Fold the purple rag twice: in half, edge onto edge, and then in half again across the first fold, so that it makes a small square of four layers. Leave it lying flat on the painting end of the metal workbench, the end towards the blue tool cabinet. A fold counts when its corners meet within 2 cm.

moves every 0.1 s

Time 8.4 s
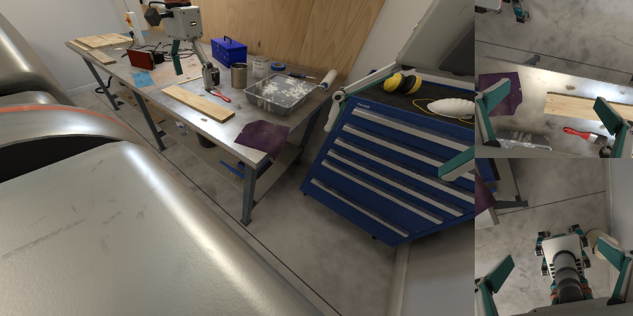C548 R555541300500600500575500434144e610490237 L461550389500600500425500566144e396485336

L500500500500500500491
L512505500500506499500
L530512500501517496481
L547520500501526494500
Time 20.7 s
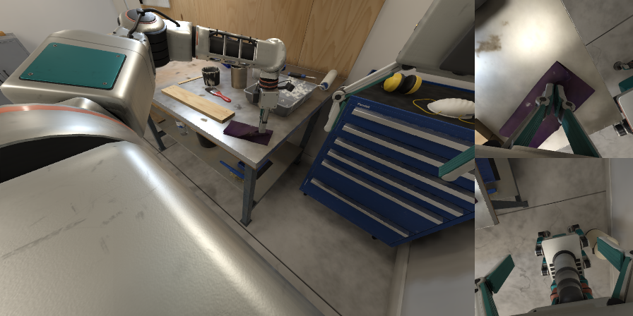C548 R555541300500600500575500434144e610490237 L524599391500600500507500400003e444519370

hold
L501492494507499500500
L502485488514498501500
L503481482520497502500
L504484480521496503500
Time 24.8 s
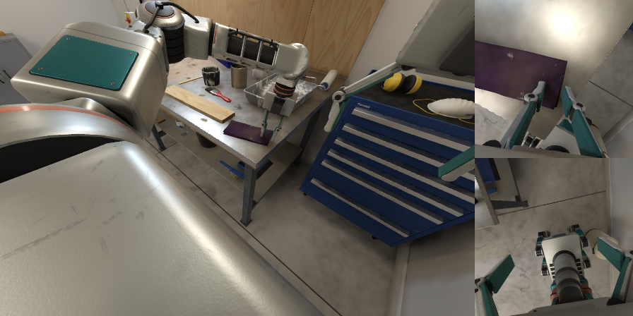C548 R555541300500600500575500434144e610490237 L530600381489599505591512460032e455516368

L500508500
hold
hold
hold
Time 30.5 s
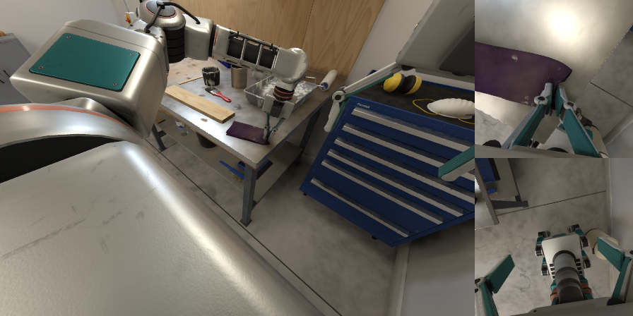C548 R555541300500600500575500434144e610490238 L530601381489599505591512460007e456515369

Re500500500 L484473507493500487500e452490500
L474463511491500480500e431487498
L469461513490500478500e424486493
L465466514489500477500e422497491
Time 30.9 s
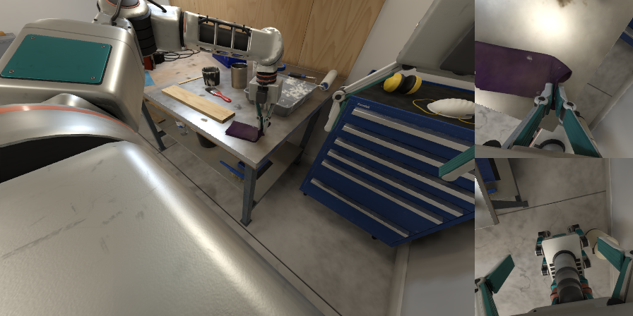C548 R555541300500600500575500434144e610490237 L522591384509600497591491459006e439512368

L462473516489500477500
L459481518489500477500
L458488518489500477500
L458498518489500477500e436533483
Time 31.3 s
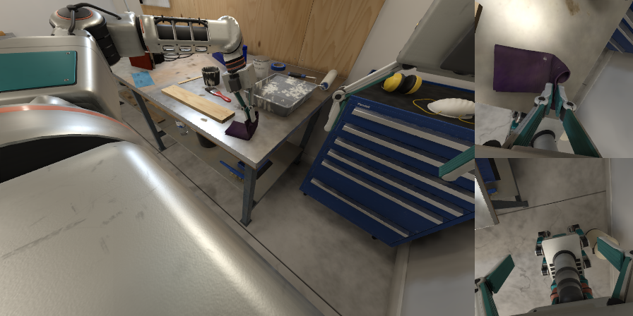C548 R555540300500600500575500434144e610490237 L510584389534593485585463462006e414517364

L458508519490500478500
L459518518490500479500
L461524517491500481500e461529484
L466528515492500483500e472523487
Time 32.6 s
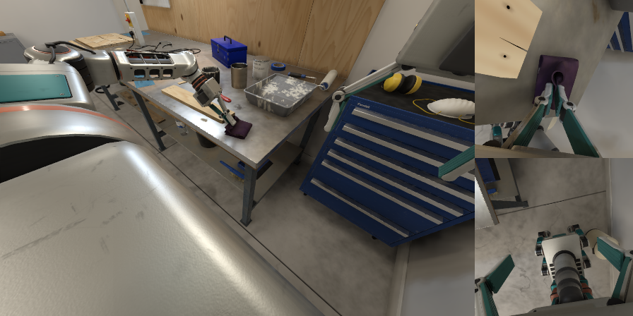C548 R555541300500600500575500434144e610490237 L491596397561574472568433470006e393532356

L504500498
hold
hold
hold
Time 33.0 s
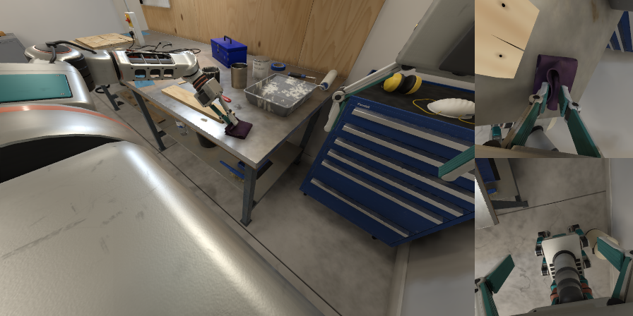C548 R555541300500600500575500434144e610490237 L492596397561574472568433470020e393532356

hold
L499498501
L492489504501500501500
L485478508502500503509
L486472512505500511500
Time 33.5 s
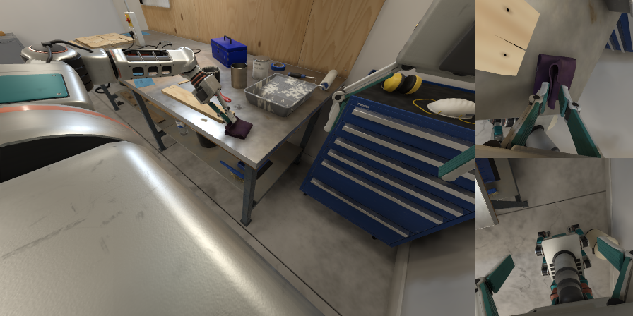C548 R555541300500600500575500434144e610490237 L490594398561575473568434469020e392531355

L494473513509500521517
L505478513513500529500
L513484512515500533505
L521493509516500534500
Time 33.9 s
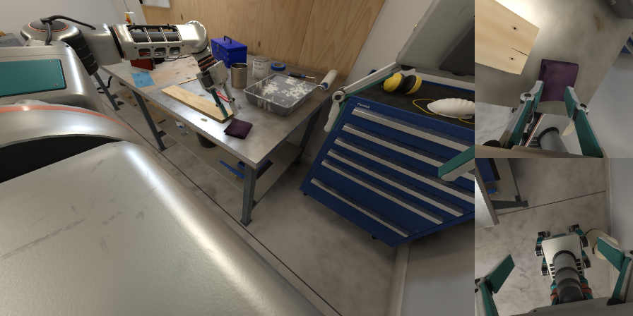C548 R555541300500600500575500434144e610490237 L490586402540590482582456463041e400522359

L528503507516500533500
L534516503514500530500
L534527501512500524500e576475514
L525534500508500516500e555493511
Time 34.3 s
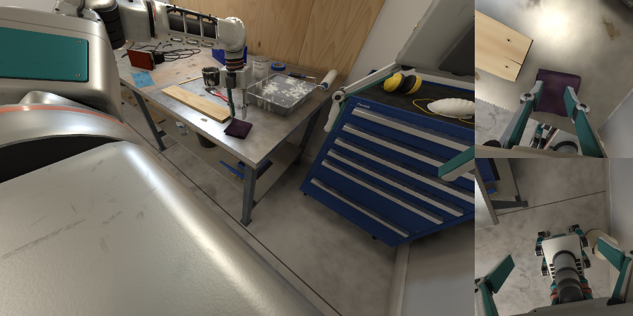C548 R555541300500600500575500434144e610490238 L500591403504600497591495459041e423508364

L514532500
L505507499
L500478497501500500510
L494457489
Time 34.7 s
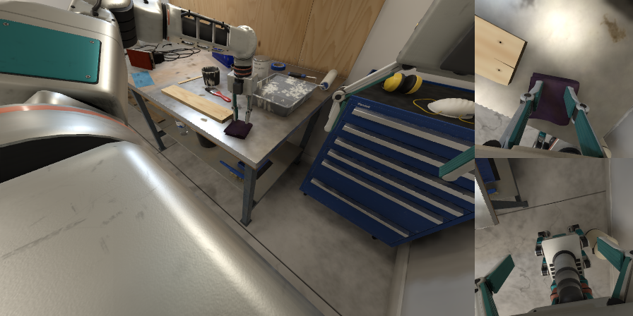C548 R555541300500600500575500434144e610490237 L502594403500600500591500459041e430507365

L487452478500500500522
L479460467
L475467460499500500513
L472473455
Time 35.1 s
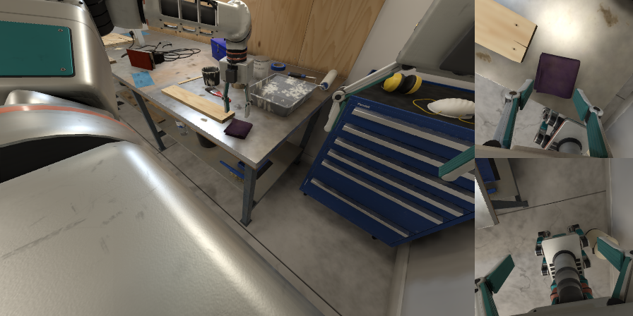C548 R555541300500600500575500434144e610490237 L496579393500600501591500459077e421501360

L471475452499500500514
L470477451
L471479454499500501500
L478485466e474502488
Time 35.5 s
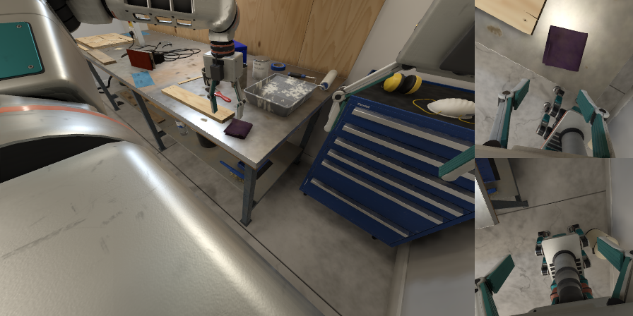C548 R555541300500600500575500434144e610490237 L488572379501600501591499459090e408499354

hold
hold
hold
hold
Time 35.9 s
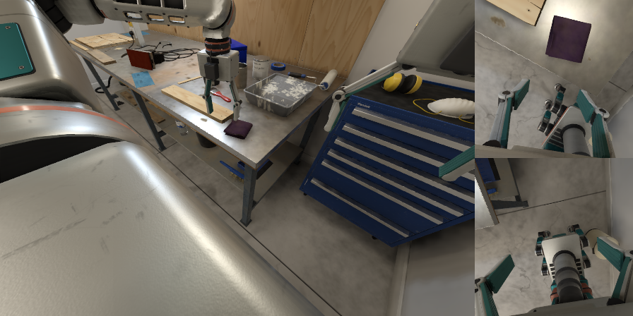C548 R555541300500600500575500434144e610490237 L485570375500600500591500459090e404500353

hold
L500504505500488500490
L501508510500476500480
L502511514500466500500
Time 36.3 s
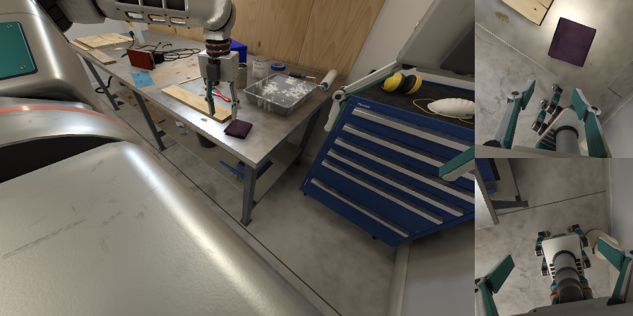C548 R555540300500600500575500434144e610490237 L485571376500600500595500468071e405499353

L502513515500463500490
L503513515500462500500
L502514516500461500490
L502514516500461500500
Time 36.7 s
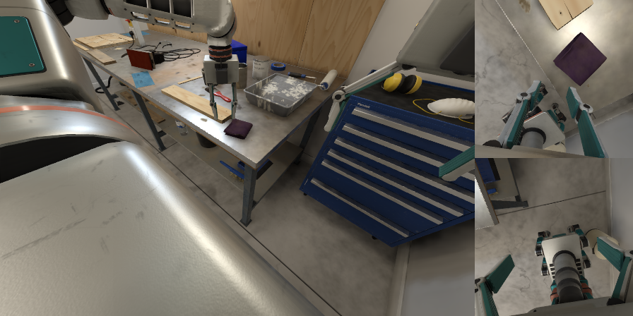C548 R555541300500600500575500434144e610490237 L486576382500600500599500514050e408496353

L502514516500461500490
L502515516501461500500e512494502
L502515516501461500491
L502515516501461500500
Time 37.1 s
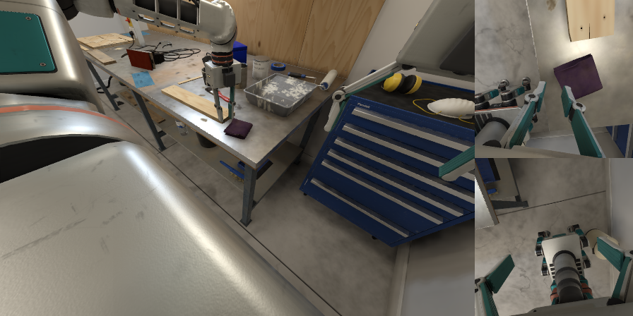C548 R555541300500600500575500434144e610490237 L487580386500600500587500549031e412494353

L502515516500461500490
L502516516500462500500
L502519516500463499497
L501529513501469500500
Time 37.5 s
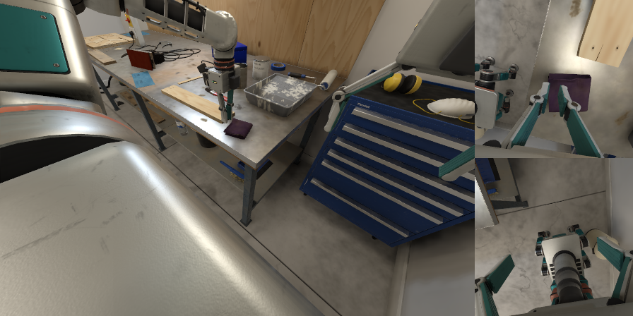C548 R555541300500600500575500434144e610490237 L488586392500600499555501583018e418491354

L500538510501476500500
L498540507501486500500
L497534504
L497522502
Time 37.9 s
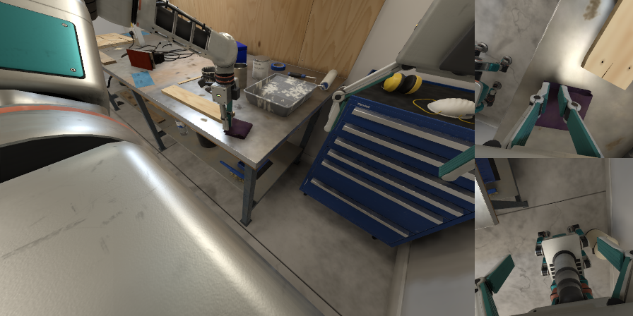C548 R555541300500600500575500434144e610490237 L487598394500600500541500591018e421494357

L498508501
L499485500
L499464499500500500525
L497445495
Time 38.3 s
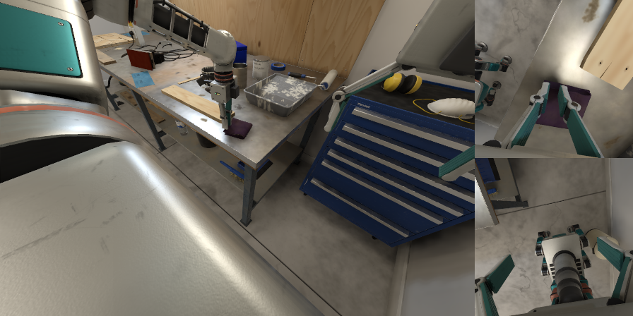C548 R555541300500600500575500434144e610490237 L487593394500600500541500591019e420494356

L495435488500500500540
L491434480500500500540
L489439475499500500540e474483477
L490457479499500501524e479492485
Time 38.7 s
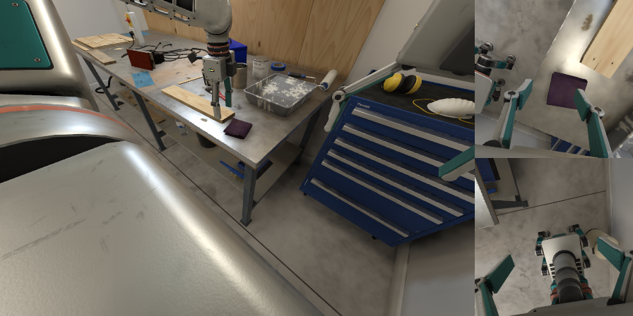C548 R555541300500600500575500434144e610490238 L484573388501600501541499591088e414486349

L494476487
hold
hold
L500499500
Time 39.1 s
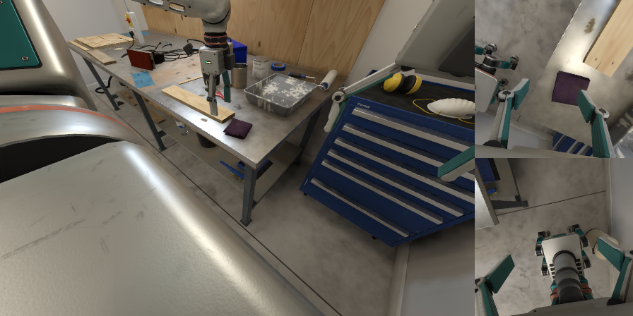C548 R555541300500600500575500434144e610490237 L483569386500600500541500591089e411486347

L499499500500500500500
hold
hold
hold
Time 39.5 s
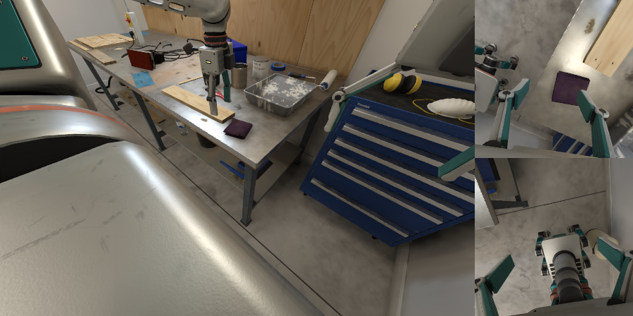C548 R555541300500600500575500434144e610490237 L483569386500600500541500591089e411486347

hold
hold
hold
hold
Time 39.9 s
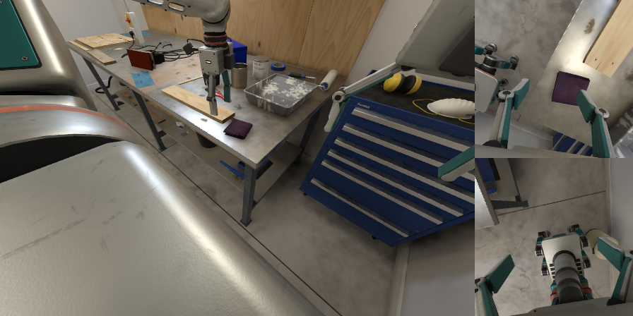C548 R555541300500600500575500434144e610490237 L483569386500600500541500591089e411486347

done
